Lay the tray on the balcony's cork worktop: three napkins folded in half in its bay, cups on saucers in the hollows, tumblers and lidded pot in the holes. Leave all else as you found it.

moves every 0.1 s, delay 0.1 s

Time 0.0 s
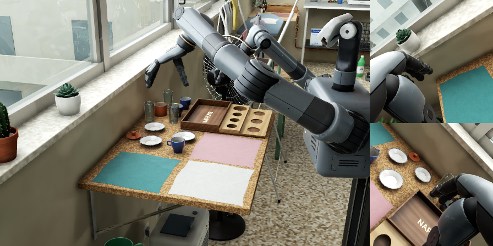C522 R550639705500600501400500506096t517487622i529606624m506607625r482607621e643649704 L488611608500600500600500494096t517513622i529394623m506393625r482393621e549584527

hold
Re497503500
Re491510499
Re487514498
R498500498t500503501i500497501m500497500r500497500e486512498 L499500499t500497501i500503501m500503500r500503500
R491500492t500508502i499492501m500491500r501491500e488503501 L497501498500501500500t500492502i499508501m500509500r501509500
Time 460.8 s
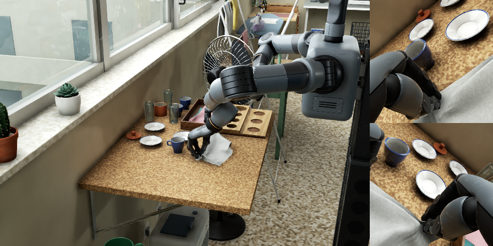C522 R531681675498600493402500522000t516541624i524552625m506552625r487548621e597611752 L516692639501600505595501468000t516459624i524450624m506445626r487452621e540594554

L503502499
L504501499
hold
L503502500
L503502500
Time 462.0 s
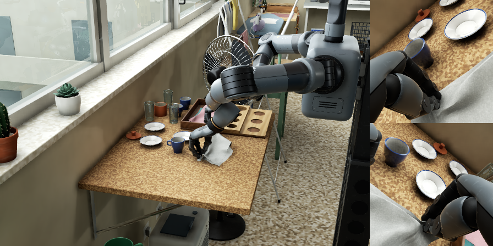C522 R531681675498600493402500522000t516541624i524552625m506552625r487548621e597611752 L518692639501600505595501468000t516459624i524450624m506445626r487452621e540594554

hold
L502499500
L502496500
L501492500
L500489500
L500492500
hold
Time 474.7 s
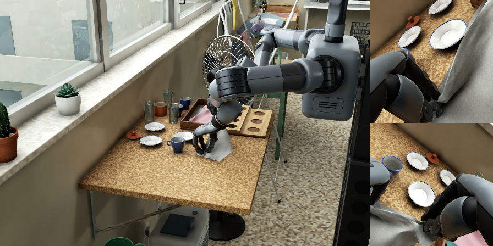C522 R534665675498600493402500521000t516541624i524552625m506552625r487548621e599603754 L522692647501600505594501466003t517466623i524451624m506442624r487450621e537596561

Lt501494499r500501500
Lr500501500
Lt501493498i500505498m500503499r500502500
Lm500504499
Li500506498
hold
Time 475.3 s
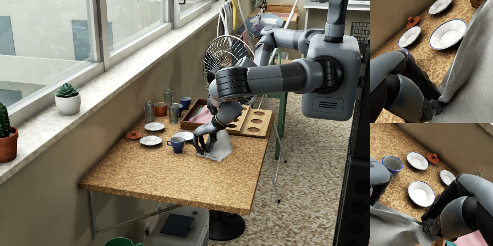C522 R534665675498600493402500521000t516541624i524552625m506552625r487548621e599603754 L522692647501600505594501466002t517466623i524451624m506443624r487452621e537596561

hold
hold
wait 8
L502505498500500500500
hold
L502504498
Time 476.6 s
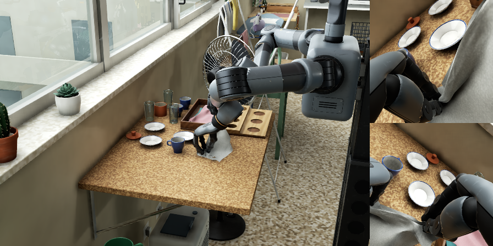C522 R534664675498600493402500521000t516541624i524552625m506552625r487548621e599603754 L522692647500600506594502466002t517466623i524451624m506444624r487452621e537597561

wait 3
Lt501486495i499509496m500504498
L501503498t503475490i499515493m500507497
Lt504470487i498519491m500509496
L501503499t504470487
Lt504470486i498520490m500507497
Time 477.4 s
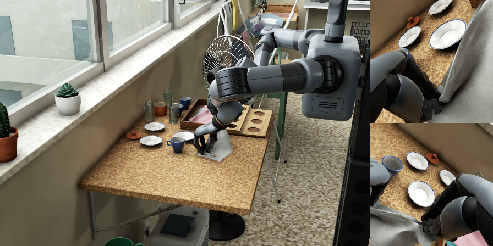C522 R534664675498600493402500521000t516541624i524552625m506552625r487548621e599603754 L522692647500600506594501466000t517465623i524451625m506448623r487452621e537597561

Lt504469485i498521489m500507497
Lm500508497
L500502499t504469486
hold
hold
Li498522489
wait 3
Lt504469485
L501501499
L501499499
L501496498
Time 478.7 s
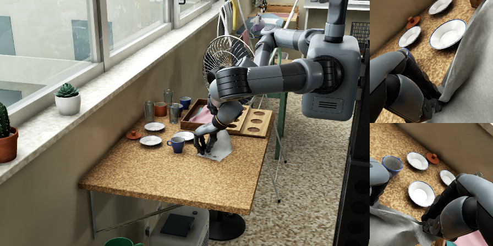C522 R534665675498600493402500521000t516541624i524552625m506552625r487548621e599603754 L522692647501600505594501466000t517464623i524449625m506449623r487452621e537596560

L501493498
L501491498
L501491498
L500492498
L500492498
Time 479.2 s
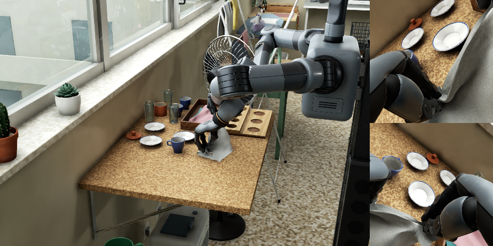C522 R534664675498600493402500521000t516541624i524552625m506552625r487548621e599603754 L523688646501600505594501466000t517464623i524449625m506449623r487452621e538594558

L500491498
L501492498
L501493498
L500494498
L500495498
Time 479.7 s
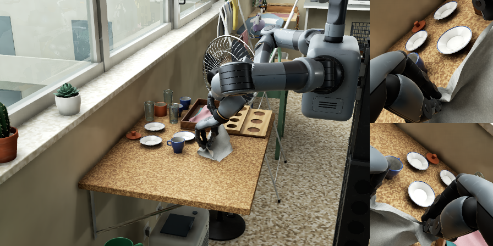C522 R534664675498600493402500521000t516541624i524552625m506552625r487548621e599603754 L523684645501600505594501466000t517464623i524449625m506449623r487452621e539591556

L500496499
hold
hold
hold
hold
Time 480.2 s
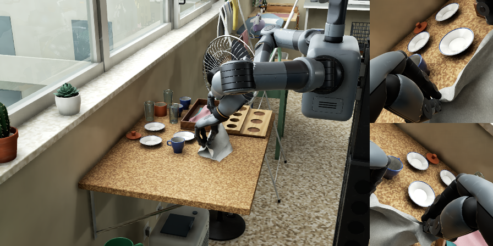C522 R534664675498600493402500521000t516541624i524552625m506552625r487548621e599603754 L523683644501600505594501466000t517464623i524449625m506449623r487452621e540590556

R499502500 L498502501
R499504500 L496504502
R498507501 L494506503500499500500
R498510502499501500500 L493508503
R497511503 L493510503
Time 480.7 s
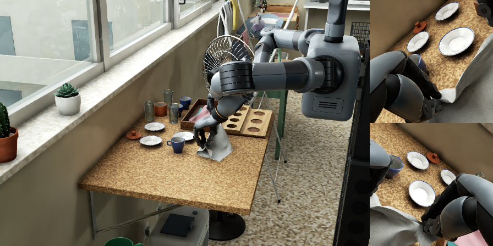C522 R533667675498600493402500522000t516541624i524552625m506552625r487548621e599604754 L521685645501600505594501467000t517464623i524449625m506449623r487452621e539592558

R498512502 L494511503
R498512502 L496509502
R498510502 L498507501
R499507501e499501499 L502505499
R500505500e499498500 L506502496
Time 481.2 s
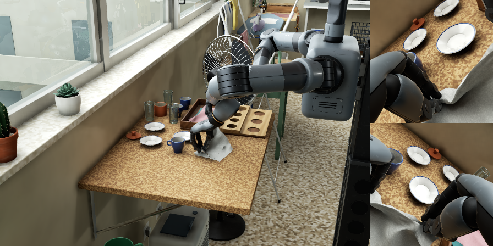C522 R532673676499600493403500522000t516541624i524552625m506552625r487548621e599607754 L519690646501600505594501467000t517464623i524449625m506449623r487452621e538595559

R500503500e499501499 L510500493
R500503500e500501500 L513500493
Re500500500 L514500493
R500502500 L513500493
L512501494
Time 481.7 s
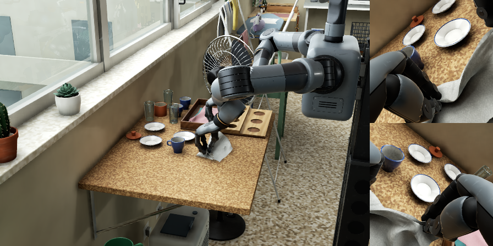C522 R532674676498600493403500522000t516541624i524552625m506552625r487548621e599607753 L525690643501600505594501467000t517464623i524449625m506449623r487452621e539594556

R501502499 L511501494
L511500494
L511499494
R501501499 L511500494
L511500494
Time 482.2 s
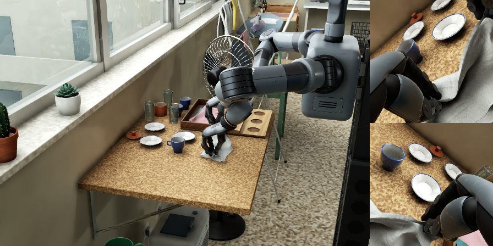C522 R532675676498600493403500522000t516541624i524552625m506552625r487548621e599608753 L531690640501600505594501467000t517464623i524449625m506449623r487452621e540595554

L510500495
L508500495
R500500499 L506500496
L504500498
L502500499
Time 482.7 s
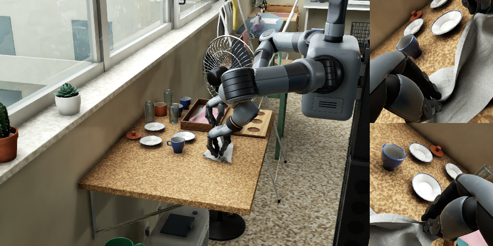C522 R532675675498600493403500522000t516541624i524552625m506552625r487548621e598608753 L535690637501600505594501467000t517464623i524449625m506449623r487452621e541595552

hold
R501500500
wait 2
R500500500
Lt504470486
Lt503479491i499513494m500501498r500494501
L500499500t501498499i501495500m500489501r499484501
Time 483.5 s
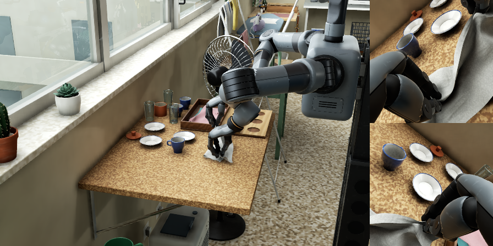C522 R532676676498600493403500522000t516541624i524552625m506552625r487548621e598608753 L535690637501600505594501467000t517464623i524449625m506448623r487451621e541595552

Lt500512501i502483501m500482502r498481500
L501498500t500515501i502480499m500483501r499486500
L501498500t500515501i502483499r499492499
L500497500t500507500i501492499m500496500r499494500
L500494500t500502500i500498500
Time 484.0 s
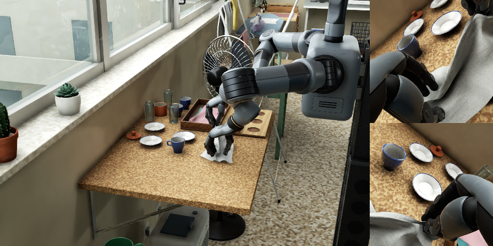C522 R532676675498600493403500522000t516541624i524552625m506552625r487548621e598608753 L536689637501600505594501467032t517477623i526429624m506429624r485432621e541594552

L500492500
L500491500
L499490500
L499493500
hold
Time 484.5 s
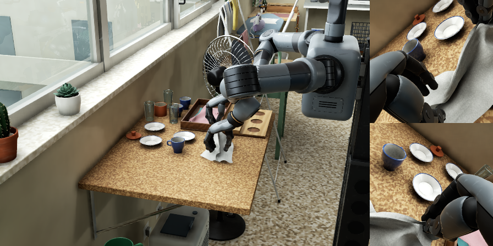C522 R532675675498600493403500522000t516541624i524552625m506552625r487548621e598608753 L535684637501600505594501467032t517478623i526429624m506429625r485429621e542591551

hold
L499499501500501500500
L498497502
L497495504500502500500
L496495505500503500500
L495498505500503500500
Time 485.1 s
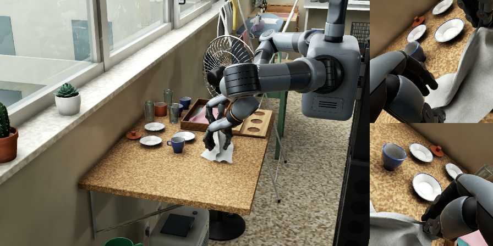C522 R532675675498600493403500522000t516541624i524552625m506552625r487548621e598608753 L534683639501600505594501465032t517478623i526429624m506429625r485429621e542590551

L494500505500503500500
L495501505
L495501505500502500500
L496502503
L498502502500501500500
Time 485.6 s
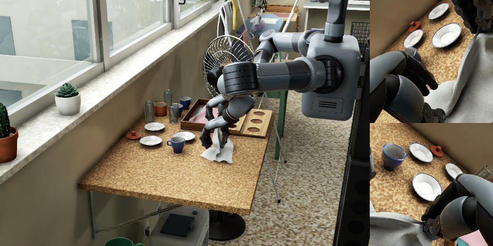C522 R532676675498600493403500522000t516541624i524552625m506552625r487548621e598608753 L531683641501600505592501461032t517478623i526429624m506429625r485429621e541590552

hold
hold
L500500500
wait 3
L500500500m500501500r500501500
L498501501t500498500r500502500
L496502502500500499500t500491499i500504500m500503500
L494503502t500499500i500499500m500501500
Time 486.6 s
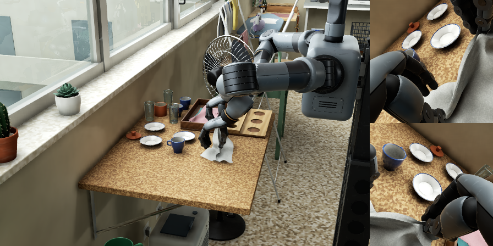C522 R532675675498600493403500522000t516541624i524552625m506552625r487548621e598608753 L530684642501600505592501460031t517477623i526429624m506430625r485430621e541591553

L493504503499500499500t500492498i500504499m500503499
L495506502t500503501i500500501m500499500
L498507501500500499500i500501501m500499500
L499507500m500499500e498501505
L500507500
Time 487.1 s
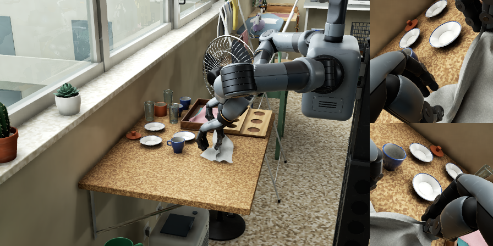C522 R532676676498600493403500522000t516541624i524552625m506552625r487548621e598608753 L528687643504600504592498460027t517475624i525431625m506431624r485431621e540592555

L500507500
L500508500
L500506500
L500504500
hold
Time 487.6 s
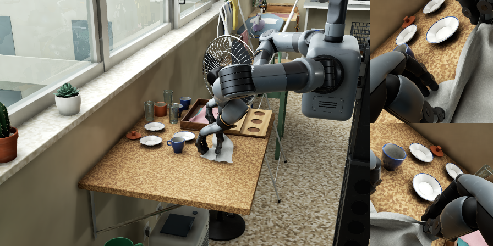C522 R532676675498600493403500522000t516541624i524552625m506552625r487548621e598608753 L528691643504600504592498460028t517475624i525431625m506431624r485431621e539594556

L501501500
hold
hold
hold
L500501500
L500502500
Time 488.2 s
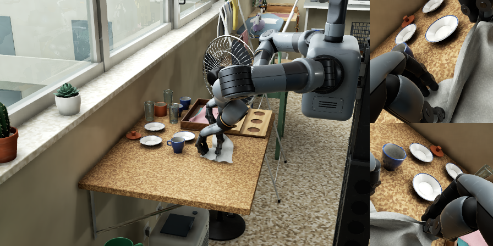C522 R532675675498600493403500522000t516541624i524552625m506552625r487548621e598608753 L528691643503600504592499460028t517475624i525431625m506431624r485431621e539594556

L500503500
L500503500
L500503500
L501504500m500500501
hold
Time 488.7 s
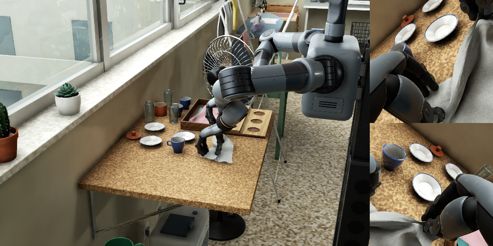C522 R533675675498600493403500522000t516541624i524552625m506552625r487548621e598608753 L528692643503600504592499460028t517475624i525432625m506432624r485431621e539595556

L500503500i500500499
Lm500499501
Li500499499
L501503499t500499499i500499500
hold
hold
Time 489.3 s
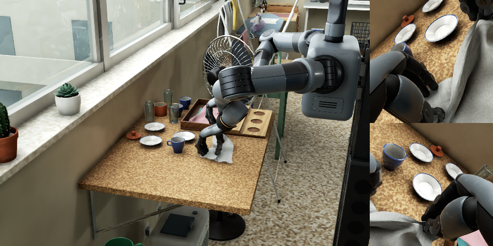C522 R532675675498600493403500522000t516541624i524552625m506552625r487548621e598608753 L528692643503600504592499460027t517475623i526431624m506432624r485431621e539595556

Lm500498501
Lt500498500m500500501r500505500
Lt500494499i500502500m500501500
Lt501490498i500505499m500502499
L501503500500500500500r500502500
L501504500500500501500t500497499i500502499m500502500r500502500
L502503499t500502501m500501501
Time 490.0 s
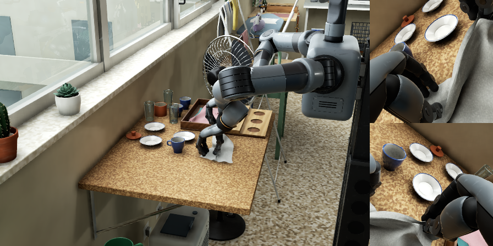C522 R532676676498600493403500522000t516541624i524552625m506552625r487548621e598608753 L528692643502600505592500460016t518466621i525434624m506433623r486436621e539595557

L502503499500500500500t499504502i500499501
Lt499505502i500498501m500500501
Lr500501500
Li500499500m500501501r500502500
hold
Lm500500501
hold
Lt500504501
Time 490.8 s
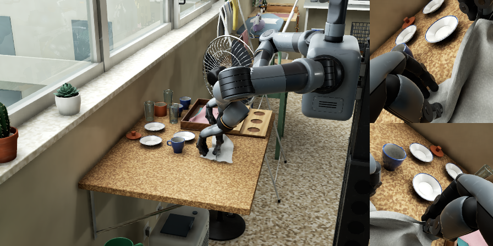C522 R532675675498600493403500522000t516541624i524552625m506552625r487548621e598608753 L528692643501600505592501460018t517468623i525433624m506435624r486439621e539595557

Lt500503501i500501501m500500501
Lt500499500i500503500m500501500
Lt500496499i500505499m500502500
Lt500495499m500503500r500501500
hold
L502504499
Li500501500m500503500r500501500
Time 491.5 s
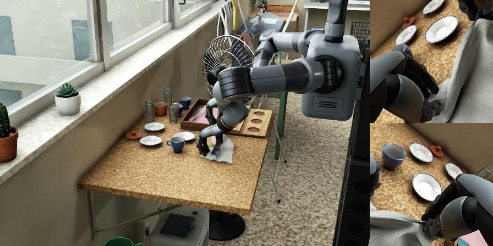C522 R532675676498600493403500522000t516541624i524552625m506552625r487548621e598608753 L528692643501600505592501460010t517463622i525438623m506436623r486440621e539595557

Lt500498499i500502500
hold
L502505498m500503500r500501500
hold
L502504498
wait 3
L502505498500500500500
hold
hold
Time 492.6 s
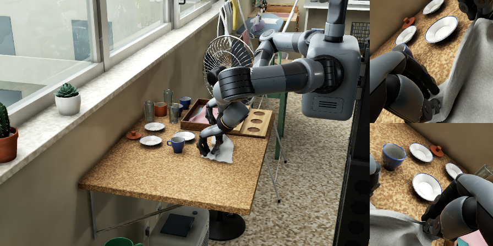C522 R532675676498600493403500522000t516541624i524552625m506552625r487548621e598608753 L527692643500600505591502460006t517462621i525440623m506438623r486441621e539596557

L502504498
hold
hold
L502505498
hold
hold
L502504498
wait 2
Lt501492498i500505499m500504500
Lt502482492i499511496m500507498
Lt503478490i499513495m500509498
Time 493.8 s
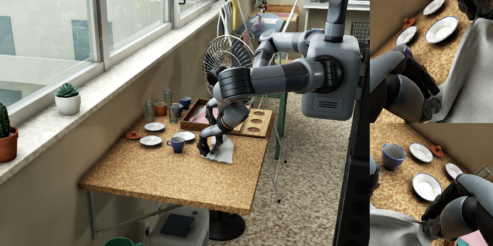C522 R532675676498600493403500522000t516541624i524552625m506552625r487548621e598608753 L527692643499600505591503460000t518457620i525442623m506439623r486441621e539596557

Lt503481491i499512495m500509498r500502500
L503503498500499499500i499513495
Lt503482491m500507498r500502500
Lt503481491i499515495m500508498r500502500
Lr500502500
Li499516494m500508497r500502500
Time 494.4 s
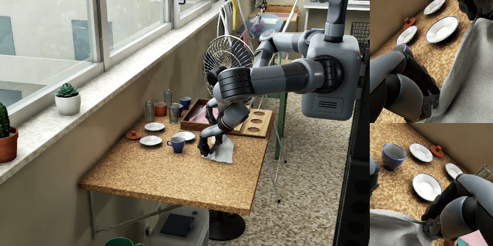C522 R532675676498600493403500522000t516541624i524552625m506552625r487548621e598608753 L528692643499600506592503460000t517455620i525442624m506442623r487444621e539596556

Lt504480490i499517494m500509497r500502500
Lr500502500
Lt504479489i499517493
Lt504478489i499517493m500509497r500502500
hold
L502504498
Li499518492m500509496
Lm500510496
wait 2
L502503498
hold
L502502498t504478488r500501500
L502501498
L502500499
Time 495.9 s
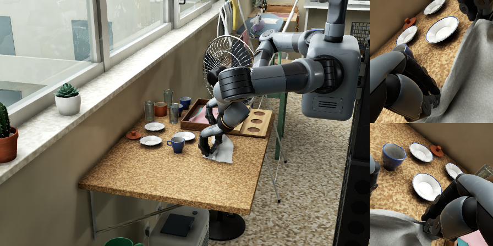C522 R532676676498600493403500522000t516541624i524552625m506552625r487548621e598608753 L528692643500600505592502460000t517455620i524442624m506444624r487448621e539595556

L501498499
L500496499
L500494500
L500493500
L500492500
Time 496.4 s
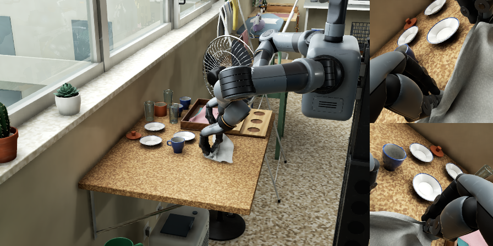C522 R532675675498600493403500522000t516541624i524552625m506552625r487548621e598608753 L528690643500600505592502460000t517455620i524442624m506445624r487448621e539594556

L500491500
L500492500
L500495500
hold
hold
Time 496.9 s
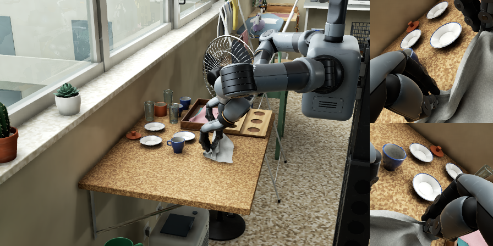C522 R532675675498600493403500522000t516541624i524552625m506552625r487548621e598608753 L528687643500600505592502460000t517455620i524442624m506445624r487448621e540592555

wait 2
L499497500
R501499501501499500500 L498493499
R501497501 L497490499500499500500
R501496501 L497487498
R501495501 L497486498500498500500
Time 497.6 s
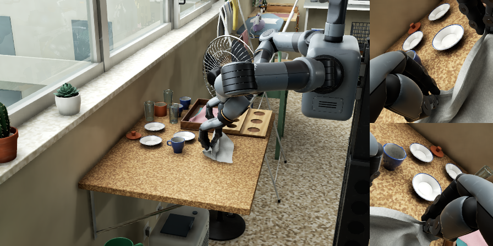C522 R533675676498600493402500521000t515541624i524552625m506552625r487548621e599607753 L527683643500600505592502461000t517455620i524443624m506445624r487448621e541589553

R502494502501499500500 L497486498
R502494502 L497486498500499499500
R502494502 L499486498500499499500
R503493502 L499485498500498500500
R503491502 L499485497
